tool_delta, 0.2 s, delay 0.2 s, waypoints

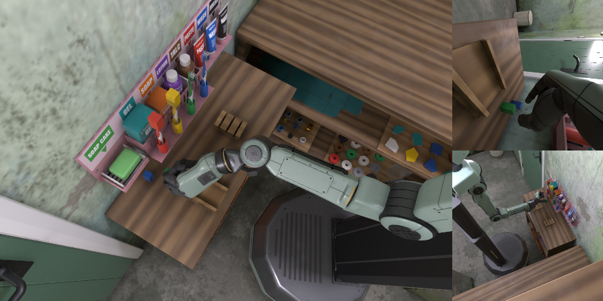R -86 835 259, -66 62 43, -55 0 -83, 18, tips 19 30 149, 20 82 150, 8 53 89, -13 48 80. Camera 1654, 7 93 37, 100 -7 0

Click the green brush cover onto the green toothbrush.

R501500502500500500499t500501500i500500500m500500500r500501500
